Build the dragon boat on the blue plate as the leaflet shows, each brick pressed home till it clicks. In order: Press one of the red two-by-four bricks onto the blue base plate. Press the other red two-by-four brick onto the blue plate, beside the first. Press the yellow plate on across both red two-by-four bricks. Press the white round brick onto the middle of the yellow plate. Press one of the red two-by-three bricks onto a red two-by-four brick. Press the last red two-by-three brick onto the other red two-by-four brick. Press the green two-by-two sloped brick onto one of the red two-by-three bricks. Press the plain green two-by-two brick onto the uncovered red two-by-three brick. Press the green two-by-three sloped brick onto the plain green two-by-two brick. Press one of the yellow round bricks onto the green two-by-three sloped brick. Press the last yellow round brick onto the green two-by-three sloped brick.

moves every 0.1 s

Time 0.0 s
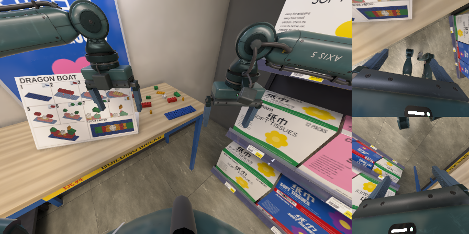C538 R536561314500600500400500504110e604517283 L456553325501600500600499494110e392510286 E503538

hold
L506499493
L516498483
L523497477500500501500
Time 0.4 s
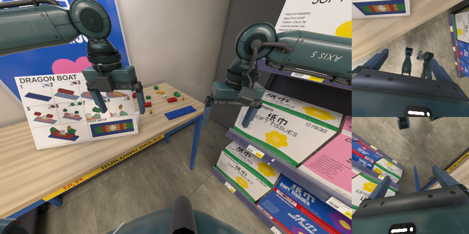C538 R536561314500600500400500505110e604517283 L460552320501600500600499494110e393510286 E503538

L523497476
L516498483
L506499493
hold
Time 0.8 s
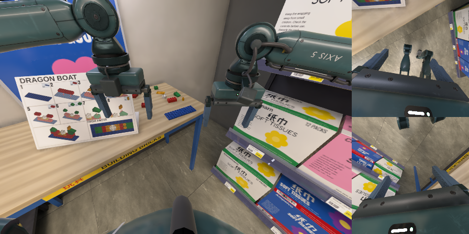C538 R536561314500600500400500505110e604517283 L465551314500600500600500494110e396507287 E503538

hold
L500500500 B501501501
B507504504
B518509510
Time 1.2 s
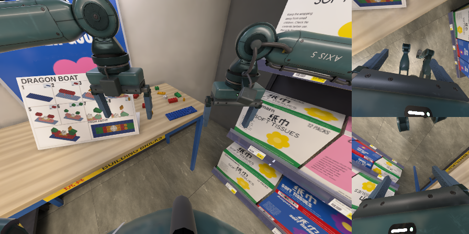C538 R536561314500600500400500504110e604517282 L465551315500600501600500494110e396507287 E503538

B531516517
B541522523
B549526527
B552528530
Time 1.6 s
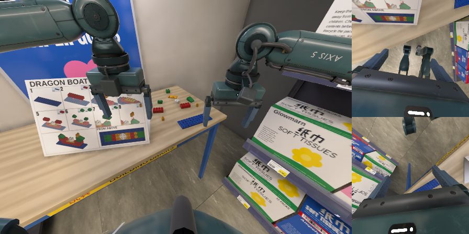C538 R536561314500600500400500504110e606517279 L465551315500600500600500494110e398507286 E503538

B553529531
B552528530
B547525526
B539521522
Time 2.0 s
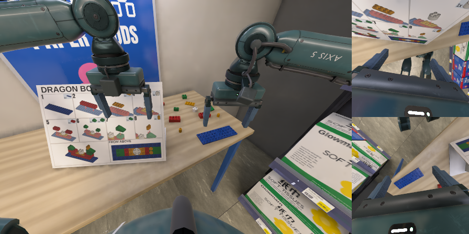C538 R536561314500600500400500504110e605517280 L465552314500600500600500494110e397507286 E503538

B528516517
B517509510
hold
hold
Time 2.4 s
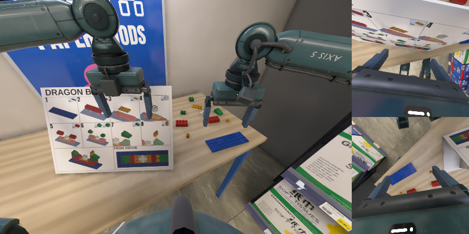C538 R536561314500600500400500505110e603517283 L465552314500600500600500494110e396507287 E503538

hold
hold
hold
hold
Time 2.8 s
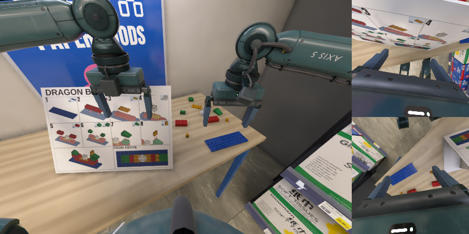C538 R536561314500600500400500504110e604517283 L465551314500600500600500494110e396507287 E503538

R500503513500508500460 L499486502500499500500
R499507528500518500460 L496471506500497500500
R497512542500528500460 L488461517500493500500
R495514551500535500460 L479457527500488500500
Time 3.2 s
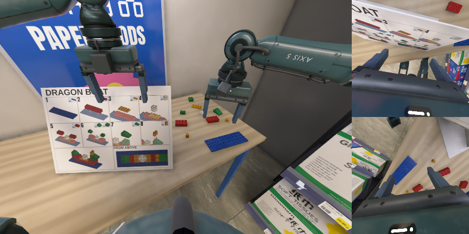C538 R535564328500600500407500536082e599518287 L462538320500600500600500502110e397504287 E503538

R490515554500538500464 L472463537500483500500e506486495
R485515553501539499500 L468473544500480500500e509484495
R477516549501540499500 L464481548500478500500e512487499
R469516544501539500500 L462486550500478501500e517489504
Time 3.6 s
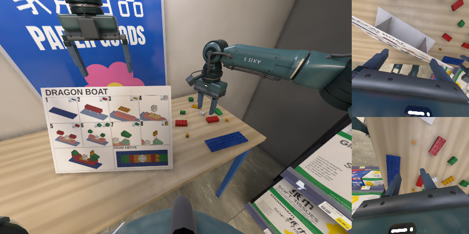C538 R527571350500600499442501581050e583521297 L448527339501600499595500531110e401498285 E503538

R460517538501538500500 L462489551501478501500e521494511
R454521532501537500500 L464490548501478501500e526499516
R457531524501532500500 L471494538501483501500
R466539518501525500500 L481496527501488501500
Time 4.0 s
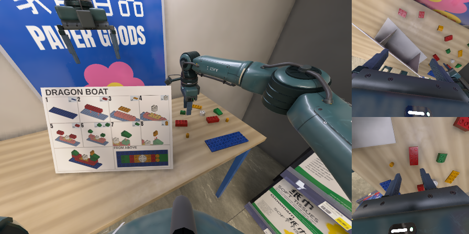C538 R510582363500600499489501599050e559527304 L434523357500600500582500557110e411497291 E503538

R479538511501515500500 L490498515501493501500
R490530505501506500500
R497516501 L500501501
R499505500
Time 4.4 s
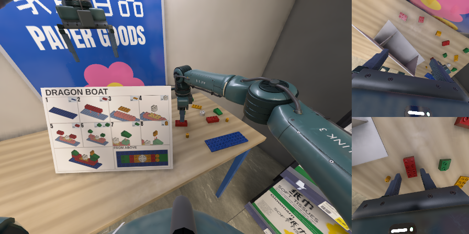C538 R506592365500600500499500600050e550534305 L433522360500600500580500560110e415498293 E503538

hold
hold
hold
R497510501500502500496
R495521502
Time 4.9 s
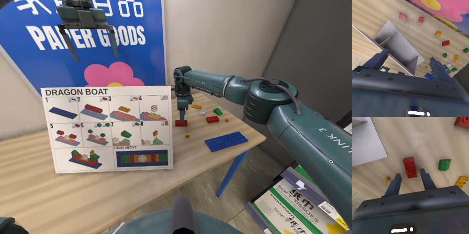C538 R505594365500600500500500600047e550535305 L433522360500600500580500560110e415498293 E503538

R496525502500501500500
R498521501
R500512500
R500511500500500500460
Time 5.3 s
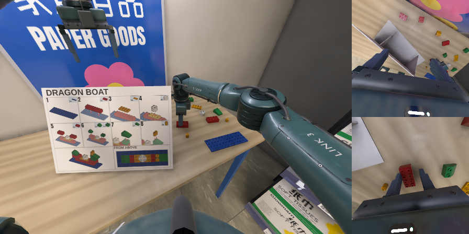C538 R504600366500600500501500600046e547539305 L433522360500600501580500560110e415498294 E503538

R500511500500500500460
R501510502501500499461
hold
R501511502
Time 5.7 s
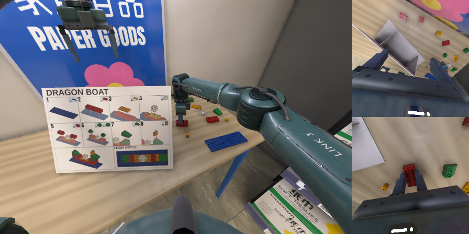C538 R504600366500600500501500600025e547539305 L433522360500600501580500560110e415498294 E503538

hold
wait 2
R501506501
R501502501500500500513
R501501501
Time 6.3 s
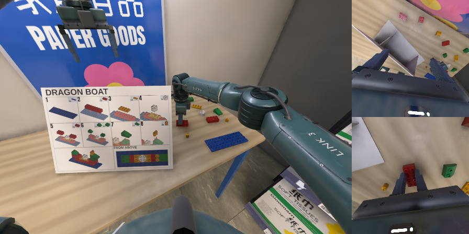C538 R504600366500600500501500600030e548539305 L433522360500600500580500560110e415498293 E503538

R501501501
hold
R501499500500501500513
R501492500
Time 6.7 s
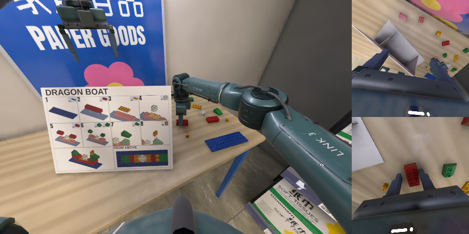C538 R504600366500600500501500600050e548539305 L433522360500600500580500560110e415498293 E503538

R500484501500500500500
R499487500
hold
R500500500
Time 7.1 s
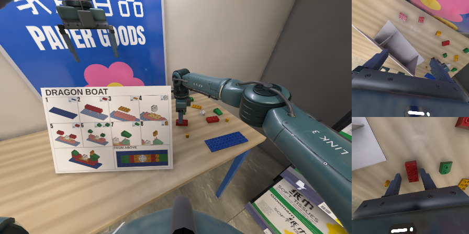C538 R504595366500600500501500600050e548536305 L433522360500600500580500560110e415498293 E503538

hold
hold
hold
R502507503500503500496
R504514505500506500500
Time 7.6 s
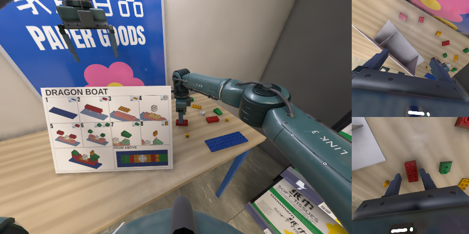C538 R504596366500600500503500600047e548537305 L433522360500600500580500560110e415498293 E503538

R503517503
R501515501
R500510500
hold
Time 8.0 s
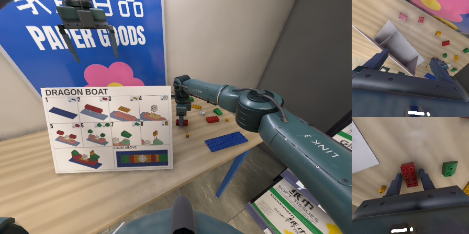C538 R505603367500600500506500600046e547541305 L433523360500600500580500560110e415498293 E503538

hold
R500499500500500500460
R500500500500500500460
R500500500500500500460
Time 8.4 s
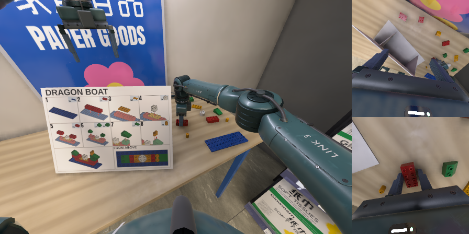C538 R505602367500600500506500600034e547541305 L433523360500600500580500560110e415498293 E503538

R500500500500500500466
hold
hold
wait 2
R510494493500498500500
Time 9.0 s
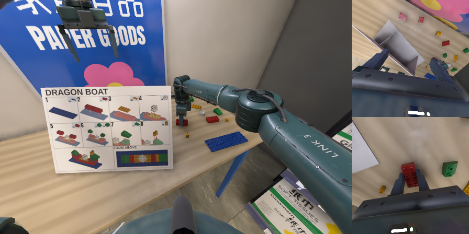C538 R506602367500600500506500600031e547540305 L433523360500600500580500560110e415498293 E503538

R522488485500495500500
R536487476500492500500e560480497
R545490469500489500500e566478491
R551492464499488500500e568483484
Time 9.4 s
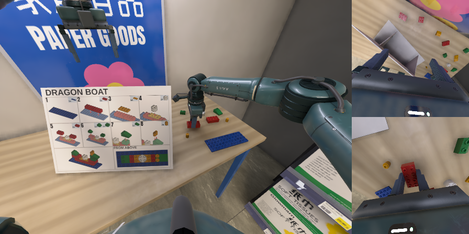C538 R522598355500600501492499600031e571533303 L433523360500600500580500560110e415498293 E503538

R552494462499488500500
R552496463499487500500
R551499464499487500500
R540502471499490500500
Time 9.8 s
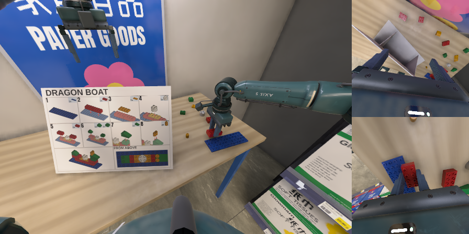C538 R543596340500600501475499597031e597529292 L433523360500600500580500560110e414498293 E503538

R529506479499493500500
R516505489
R506503496499499499500
hold
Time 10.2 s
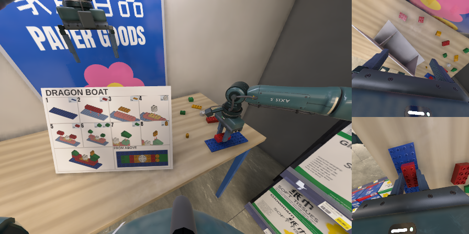C538 R549598335500600500470500595031e605530286 L433523360500600500580500560110e414498293 E503538

hold
hold
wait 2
R497502495
R495504491
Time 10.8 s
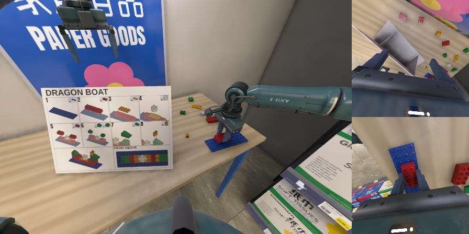C538 R549598335500600500470500595031e605530286 L433523360500600500580500560110e414498293 E503538

R496503493
hold
hold
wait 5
R500501500
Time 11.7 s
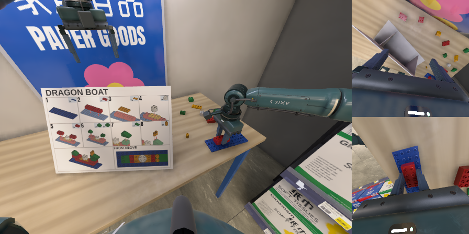C538 R548599333500600500470500595031e605531286 L433523360500600500580500560110e414498293 E503538

R500503500
R500504500
R500505500
R500506500
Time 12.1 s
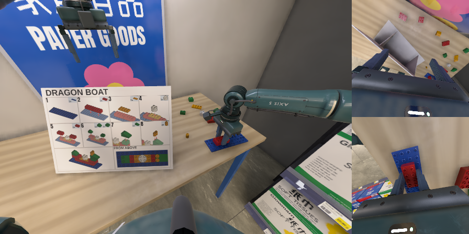C538 R548601333500600500470500595031e605531286 L433523360500600500580500560110e414498293 E503538

R500507500
R500509500
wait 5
R500511500
R500514500
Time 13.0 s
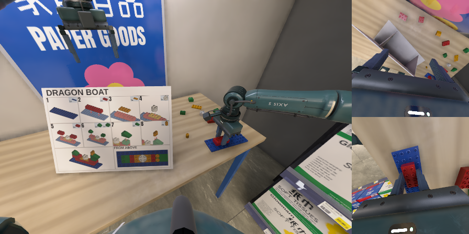C538 R548601333501600500470500595031e605532287 L433523360500600501580500560110e414498294 E503538

R500515500
R500515500
hold
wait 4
R500508500
